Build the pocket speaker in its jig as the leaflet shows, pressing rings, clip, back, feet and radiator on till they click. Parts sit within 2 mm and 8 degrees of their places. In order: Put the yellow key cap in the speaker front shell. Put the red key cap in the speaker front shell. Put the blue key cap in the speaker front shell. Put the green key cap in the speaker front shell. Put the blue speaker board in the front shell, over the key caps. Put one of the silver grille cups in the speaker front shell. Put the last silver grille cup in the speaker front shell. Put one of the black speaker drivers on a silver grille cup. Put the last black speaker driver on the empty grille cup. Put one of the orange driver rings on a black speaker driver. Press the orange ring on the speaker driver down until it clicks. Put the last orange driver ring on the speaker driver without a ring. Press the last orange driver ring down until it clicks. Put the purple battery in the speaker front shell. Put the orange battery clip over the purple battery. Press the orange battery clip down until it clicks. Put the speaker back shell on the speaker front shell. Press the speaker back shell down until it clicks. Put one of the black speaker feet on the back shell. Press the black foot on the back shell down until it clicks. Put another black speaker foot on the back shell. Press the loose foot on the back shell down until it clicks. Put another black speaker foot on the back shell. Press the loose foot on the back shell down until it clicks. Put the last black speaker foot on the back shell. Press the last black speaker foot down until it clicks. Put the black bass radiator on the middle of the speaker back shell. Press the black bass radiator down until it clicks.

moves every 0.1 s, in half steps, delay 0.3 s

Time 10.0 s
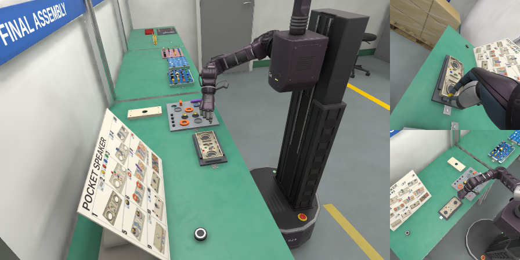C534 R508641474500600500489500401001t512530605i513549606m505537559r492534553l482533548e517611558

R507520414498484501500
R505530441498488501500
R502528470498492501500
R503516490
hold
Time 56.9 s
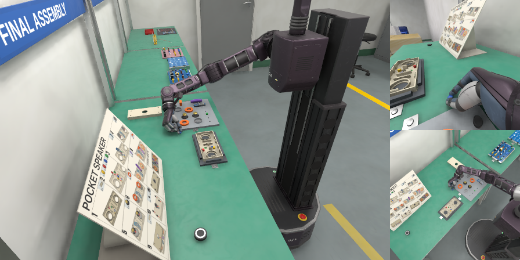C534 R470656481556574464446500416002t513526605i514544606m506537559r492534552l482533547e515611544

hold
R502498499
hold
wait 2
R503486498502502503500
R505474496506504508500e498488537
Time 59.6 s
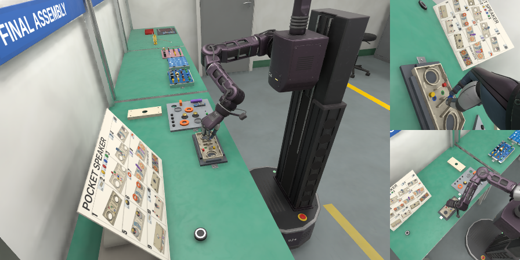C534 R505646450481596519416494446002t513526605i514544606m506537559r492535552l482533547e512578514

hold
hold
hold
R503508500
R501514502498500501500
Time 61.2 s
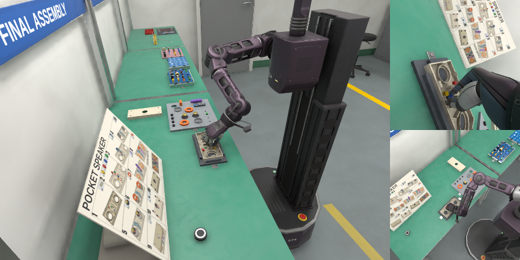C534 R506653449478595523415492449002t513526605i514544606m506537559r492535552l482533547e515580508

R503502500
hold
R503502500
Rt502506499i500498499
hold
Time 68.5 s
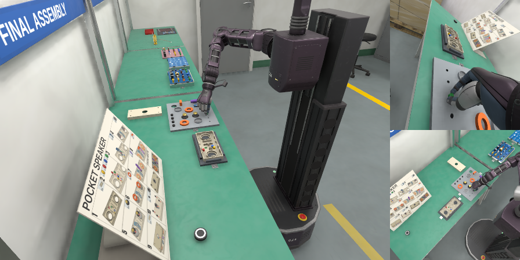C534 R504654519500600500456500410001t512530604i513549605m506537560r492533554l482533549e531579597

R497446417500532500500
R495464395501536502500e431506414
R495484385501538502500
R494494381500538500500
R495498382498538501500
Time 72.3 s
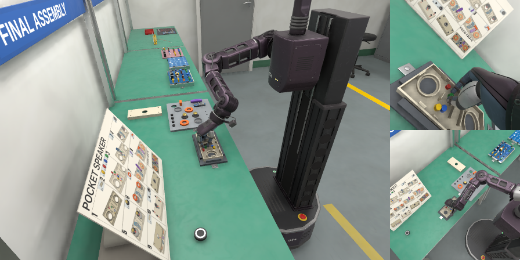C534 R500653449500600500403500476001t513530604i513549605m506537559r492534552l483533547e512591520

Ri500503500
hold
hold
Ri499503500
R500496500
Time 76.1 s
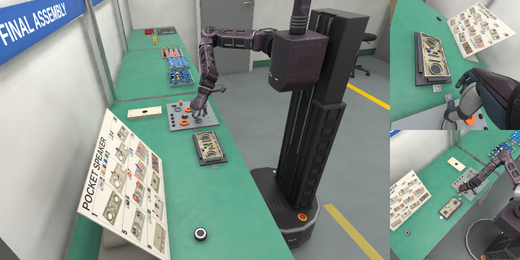C534 R496645493499600500446499416017t514518591i514560592m505537563r492534555l482533550e515570574

R491498567500466500500t501500500e529498548
R493500566500464500500t500500501e534530557
R495500569500462500500
R496500574500460500500m500500499
R496500574500460500500
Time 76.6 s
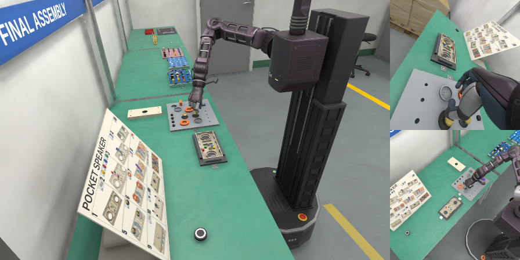C534 R494645511500600500475500403016t514520590i514559591m505537563r492533556l482532550e522568587

R496502574500460500500
R496506574500460500500
R493510573500460500500t500500499e511514511
R494516565501462502500
R495526549503466500500
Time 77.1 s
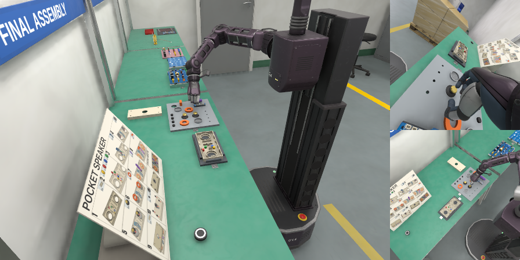C534 R492645530500600499508499400016t514519591i514560591m505537562r492534556l482532550e531578597

R497524532503476500500
hold
hold
hold
hold
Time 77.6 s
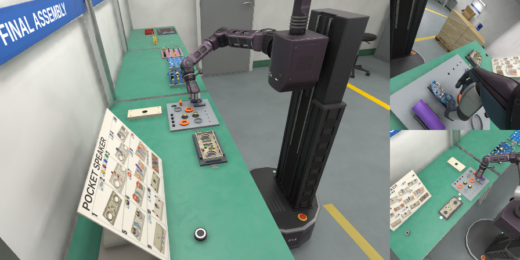C534 R491650543500600499534499406016t514519590i514560591m505537562r492534556l482532550e531580597

hold
R500500497
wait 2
R503500498
R503508498500496500500
R503518498500492500500
R503522498500492500500
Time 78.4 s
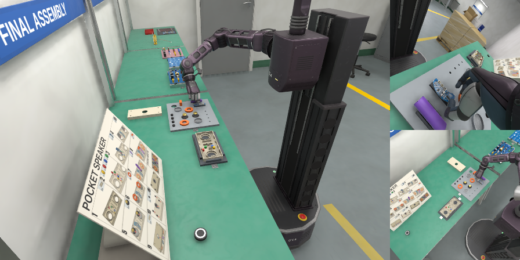C534 R491650543500600500535500406016t514519590i514560591m505537562r492534556l482532550e530580597

R503520498
R503516498
R502512499
R500506497
hold
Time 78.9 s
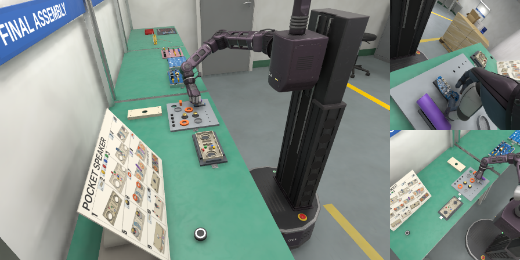C534 R491655543500600500539500408016t514519590i514560591m505537562r492534556l482532550e529583595

R502502499
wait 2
Rt500500501
hold
Rt501504500i500496500l501501500
Rt501505500
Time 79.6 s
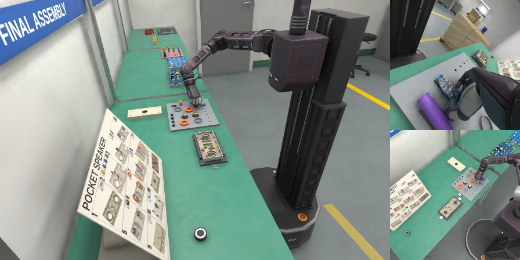C534 R491656543500600500539500408015t514520591i514560591m505537562r492534556l482532550e529584595

Ri501496501
Ri500496501
Ri500495500
Rt500498499i500499499
Rt500501499i501497498m500500498r500500498l500500499
Rt500502498m500500497l500500498
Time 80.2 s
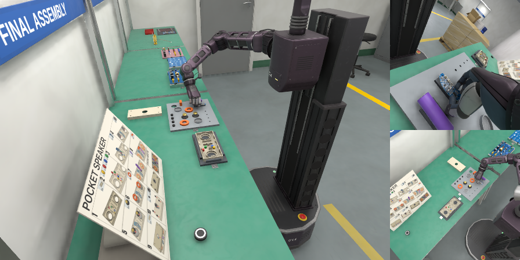C534 R491656543500600500539500408008t514524591i514554592m505537562r492534556l483533550e529584595

R502488499t500504499i500496499r500500497
R502468499i500496499m500500497l500500498
R503454478r500500498l500500498
R506448442m500500497r500500498e485472487
R509456410t500502499i500498499l500501498e472476471
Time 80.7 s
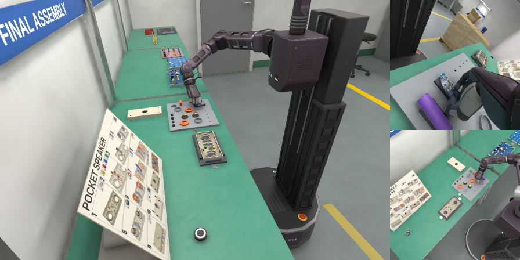C534 R491654543500600500539500408007t514524590i515552591m505537559r492534553l482533548e529582596

R513472392r500501499e461482456
R514488383m500500501e455488444
R513496382
R511498380500502500500
R513500382
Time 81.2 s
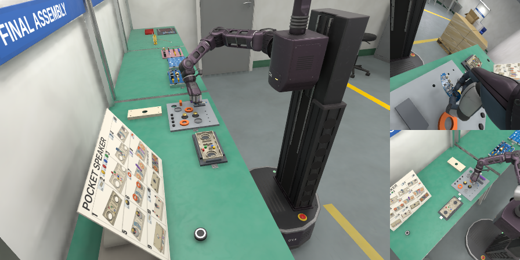C534 R493645522500600500539500408007t514525590i515552591m505537556r492534551l482534545e522577587

R514500381t501502499e459498418
R514500383t501503499i501497499m500500499r500501499e466494413
R513498382i501496499e468496403
R513498382m500501498r500501498l500500499e474502404
R513500382t500504498e482504401
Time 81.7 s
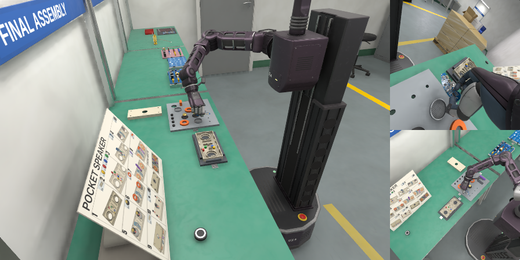C534 R496645492500600501538500408007t515525590i515552591m505537557r492535551l482534545e511577567

R514500381498502501500e488504396
R514502383m500500499
R514508383
R512518400
R510526427
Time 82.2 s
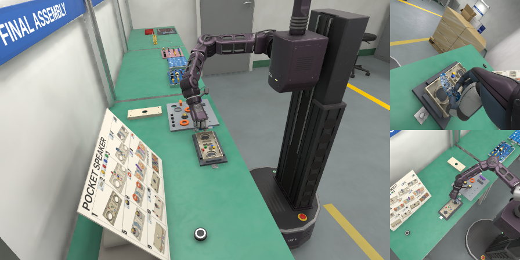C534 R498646462501600500537500407008t514524591i515552592m505538555r492535549l482534544e507578541

R505524458e509518453
R504514482e505508481
Rt501502499i500497499e501502494
Ri500498499m500500501r500500501l500500501
Rm500500502
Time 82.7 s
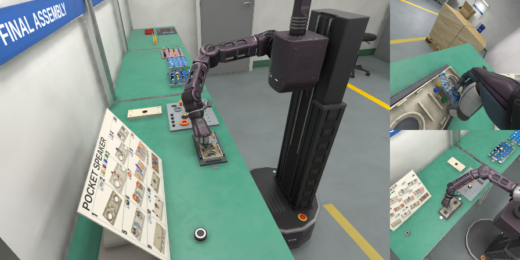C534 R500650446500600500537500407008t514525590i515552592m505537554r492535549l482534544e509583524

Rr500499501
Rm500500502
R501502502502492503500
R500508503505478509500
R501512502506474511500
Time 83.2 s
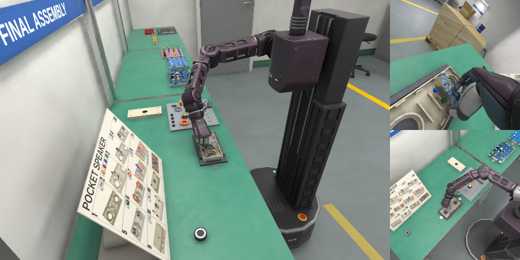C534 R500651446500600500537500407008t515524591i515552592m505537556r492535550l482534545e509584525

R501514502505482509500
R501512502
R501508502501496502500
R503504500
R503504498500500500500
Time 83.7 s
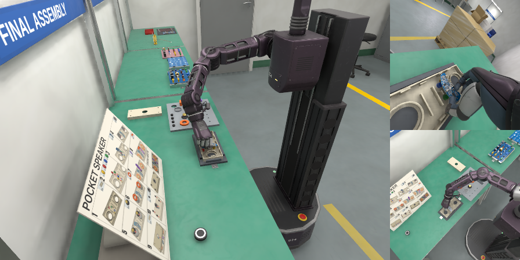C534 R499653447494600503550506414008t515524591i515552592m505537557r492535550l482534545e510586522

hold
hold
hold
Rr500500501l500500501
Rt500501500i500499500r500500501l500500501
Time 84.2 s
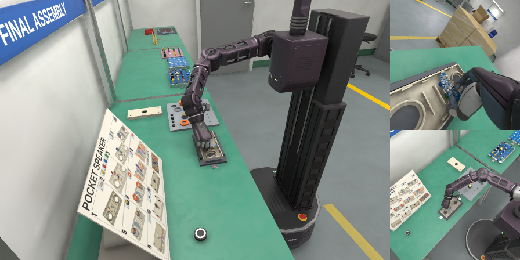C534 R499654446494600503551506414008t515524591i515552591m505537557r492535550l482534545e511586521

Rt500499500i500501500r500500499l500500499
Rt500496500i500503500r500500499l500500499
Rt499494500i499506500
Rt499496500r500500501l500500501
Rm500499503r500500502
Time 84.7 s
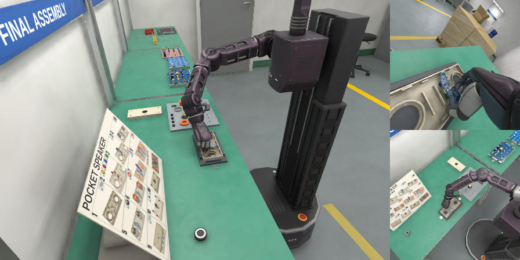C534 R499654446494600503551506414010t515523591i515553592m505537557r492535550l482534545e511586521

Rt500501500i500502500m500499504l500500502
R503496500i500501500m500500504r500500502
R503488500r500499504l501499503
R501476502l501499503
R500466500m500500501
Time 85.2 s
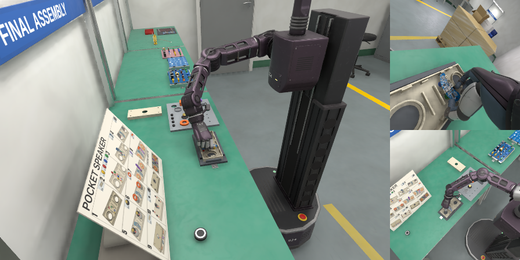C534 R499654446494600503551506414015t514520591i514559592m505536561r492534552l481534547e510586522

R502464499e497472502
R502476499
hold
R503498500
hold
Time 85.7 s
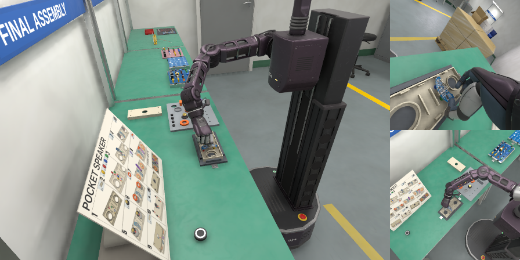C534 R499647446493600503550506414015t514520591i514559592m505537562r492533555l482533550e510581522

hold
Rt500499501i500501502m500500501
Rt500495507i500507508m499500510
Rt500484513i501518513m499509527
Rt501475511i504524510m499533538
Rt499477505i505520503m501550530
Ri503508500m501536515
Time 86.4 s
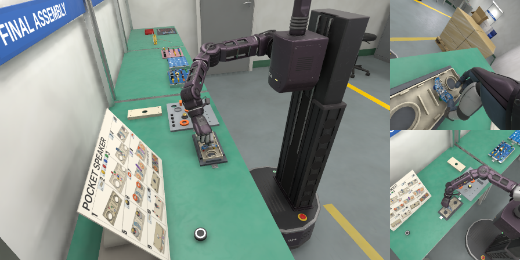C534 R499647447494600503550506414026t514514599i514568601m504537575r492533555l482533550e510581523

Rt498494499i503504499m501523502
hold
hold
Rt500499500i500501500
hold
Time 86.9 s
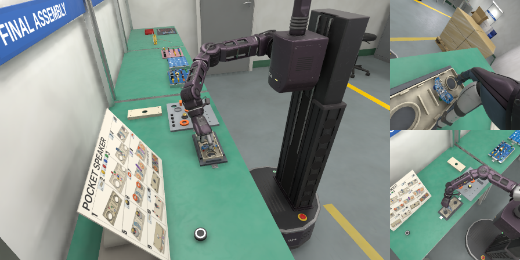C534 R499647447494600503550506414080t513490603i520588604m505588606r492533555l482533550e510581523

hold
R500488510500510500500t500505501i500493501m500495500
R499478521498522501500t500513501i500488501m500488500
R498476537497532500500t500513501i500487500m500488500
R497482548497536500500i500489500m500489500
R494486555499538498500t500505499i500495500m500495500
R494490555499538498500t500504499i500496500m500495500
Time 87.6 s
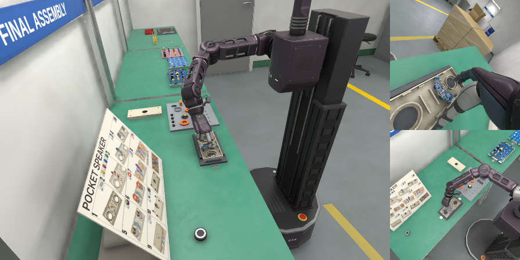C534 R499645449494600503542505409071t512497604i520579605m505581605r492533555l482533550e508576529

R494494555499538498500t500499500i500497500
R496498554499536498500t500504500i500495500m500494499r500500498l500500498
R496498554499536498500t500500499i500499500m500499500r499500500l500500501e509450531
R496498554499538498500t500506500i500498500m500498500r500500499l500500499e513444523
R496498554499538498500t500499500i500501500m500501500r500500501l500500501e516440511
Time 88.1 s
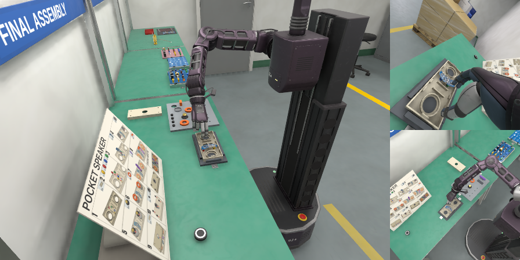C534 R497642463496600503510503401053t513505605i520570605m505571605r492533555l482533550e508564541

R497500552499534498500t500501500i500502500e513458517
R498500550499534498500e503504556
R496500551499536498500e498544590
R493500553497538500500
R493502556497538500500
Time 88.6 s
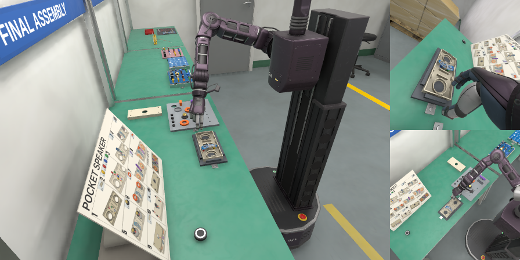C534 R496642477498600503480502402049t513508605i520570605m505570605r492533555l482533550e511554549

R494502555500538500500
R495504552500538500500
R495508552497538500500
R495512552497538500500
R496522544499536498500
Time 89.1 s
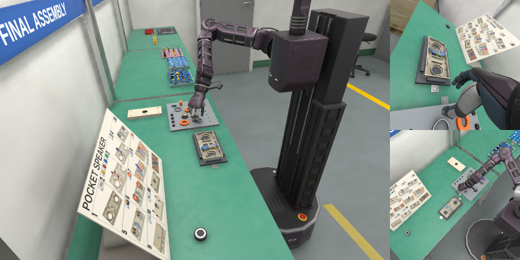C534 R494643491499600502449501414049t513508605i520570605m505570605r492533555l482533550e513566570

R497528532500532500500
R499522518500520500500
R502510506500510500500
hold
hold
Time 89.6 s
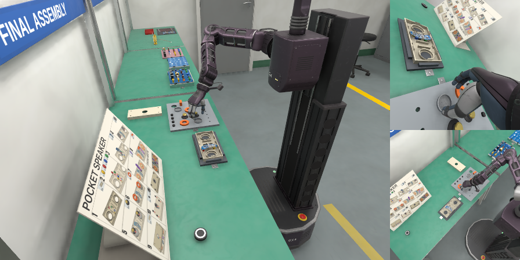C534 R493648502500600500425500434049t513508605i520570605m505570605r492533555l482533550e517575579

hold
R500510500
R502518499500498500500e498504497
R502522499e497510492
R500520497
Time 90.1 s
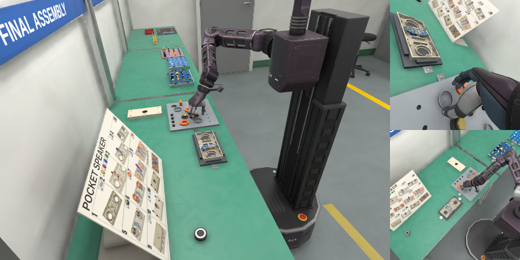C534 R493649503500600500424500436049t513508605i520570605m505570605r492533555l482533550e517575579

R502516499
R502512499
hold
R502504499
hold
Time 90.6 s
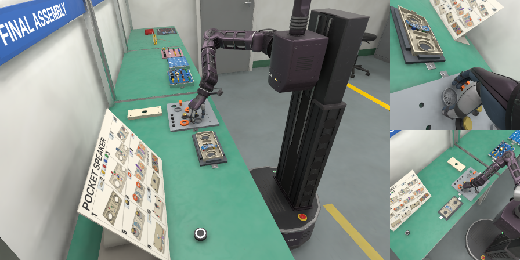C534 R493654503500600500424500435049t513508605i520570605m505570605r492533555l482533550e516578578

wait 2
Rt500505500i500495500m500495500
hold
Rt500505500i500495500m500495500
Rt500504500i500495500m500495500
Rt500504500i500495500m500495500
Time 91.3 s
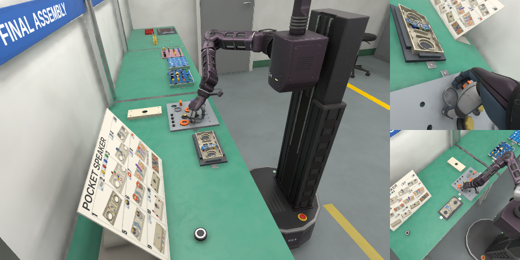C534 R493654503500600500424500435044t513511605i520568605m505568605r492533555l482533550e516579578

Rt500504500i500495500m500495500
Rt500501500i500499500m500499500
Rt500506499i500498499m500498499r500500499l500500499
Rt500508499r500500497l500500498
Rt500509499i500497500m500497499
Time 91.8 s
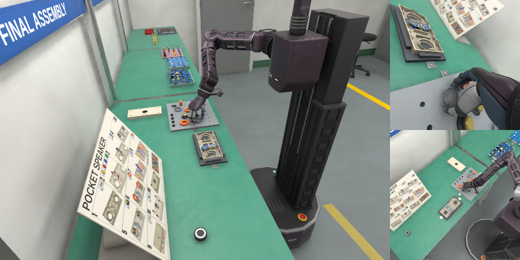C534 R493654503500600500424500435036t513513605i520562606m505562605r492533555l482533550e516578578

R502490496t501508499m500496499r500500497l501500498
R504472495t501507499i499496500l501501498
R506454478r500500498
R509444450r500501498l500500498
R516452419e472466434
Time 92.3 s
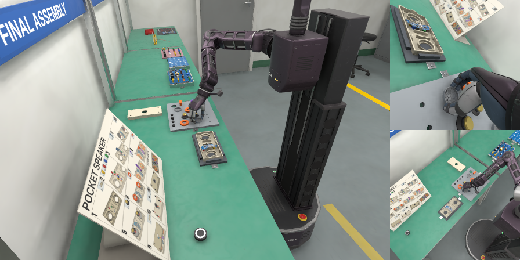C534 R493652502500600500424500435035t513515605i520562606m505563605r492533552l482533547e516577578

R520468401
R521484393
R523494389r499501499l500501499
R524496390e483508392
R524498390e490506392
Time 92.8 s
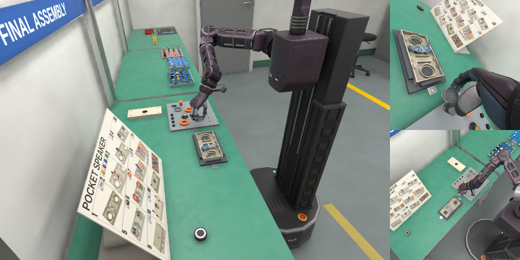C534 R496642483500600500424500435035t513515605i520562606m505562605r492534550l482533545e510572561

R523498389e497506391
R523500389
R524506390
R522512395
R519520410e520556424
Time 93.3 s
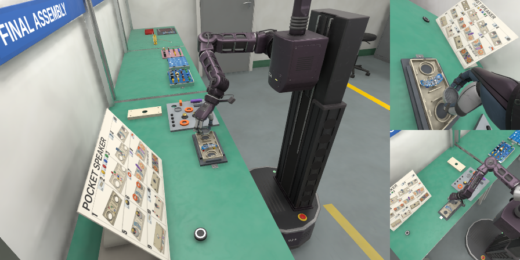C534 R502642456501600500424500435035t513515605i520562606m505562605r491535549l482534544e508574534

R514530439e517570454
R507530470e512554476
R503516490e505528491
hold
hold
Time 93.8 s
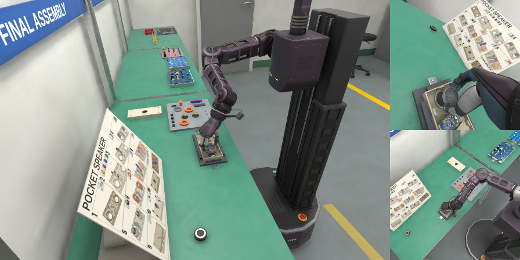C534 R505648436501600500424501435035t513515605i520562606m505562605r491535549l482534544e512586517

hold
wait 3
R501500502
hold
hold
hold
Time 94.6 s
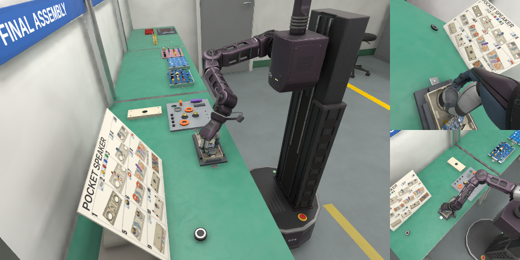C534 R505648436500600500424500435035t513515605i520562606m505562605r491535549l482534544e512587517

R503506500
R503514500e503522500
R503516500e504530502
R503514500e504528502
R503508500e502520503
R503504500e502518503
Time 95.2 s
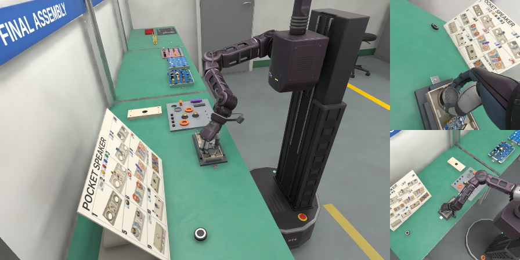C534 R506650437500600500424500435035t513515605i520562606m505562605r491535549l482534544e512590518

Re503514500
hold
hold
hold
Rt500504500i500498500m500498500
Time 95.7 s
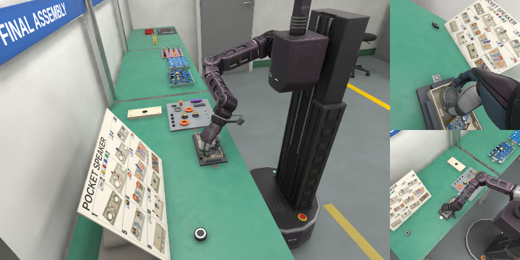C534 R506652437500600500424500435035t513515605i520562606m505562605r491535549l482534544e513594518

Rt500501500i500501500m500500501e501508502
Rt500498500i500502500m500502500
Rt500496500i500504500m500505500
Rt500493500i500508500m500508500r500500502l500500501
Rt500495500r500498503
Rt500498500l501498503
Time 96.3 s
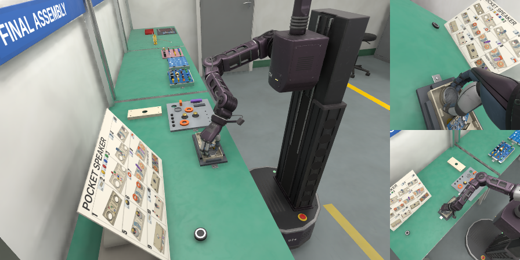C534 R506652437500600500424500435038t513513605i520564606m505563605r491535549l482534544e513595519

Rm500501500r501499503l501498503
Ri501504500
R502498499i501504499r500500502e503512500
R502488499i501505499l500500502e500502500
R502470499r500500501e496484501
